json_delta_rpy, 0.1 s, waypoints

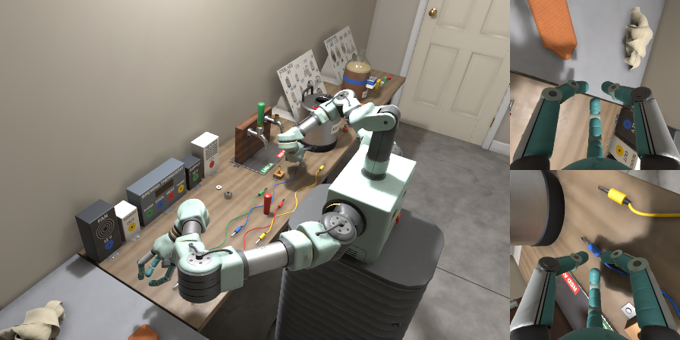R 447 -465 44, 0 -64 -77, 0 77 -64, 23, tips 0 -20 146, 17 9 147, -17 10 146. L 483 465 141, 31 56 -77, 39 66 64, 23, tips 0 20 146, 17 -10 147, -17 -10 147. Base. Camera -147 964 1105, 40 -70 -59, -85 -53 5

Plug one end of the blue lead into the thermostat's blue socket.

{"right": {"position": {"x": -0.6, "y": -9.4, "z": -15.8}, "rotation": {"roll": 0.0, "pitch": 0.2, "yaw": 0.1}, "grip": 0.17, "thumb": {"thumb_x": 0.0, "thumb_y": -0.1, "thumb_z": 0.0}, "index": {"index_x": 1.0, "index_y": 0.1, "index_z": -0.2}, "middle": {"middle_x": -0.3, "middle_y": 0.3, "middle_z": 0.1}}, "left": {"position": {"x": 0.0, "y": -0.1, "z": 0.0}, "thumb": {"thumb_x": 0.0, "thumb_y": -0.2, "thumb_z": 0.0}, "index": {"index_x": 0.1, "index_y": -0.2, "index_z": 0.2}, "middle": {"middle_x": -0.1, "middle_y": -0.2, "middle_z": 0.2}}, "base": {"forward": 0.0, "left": 0.2, "turn_left": 0.0}}
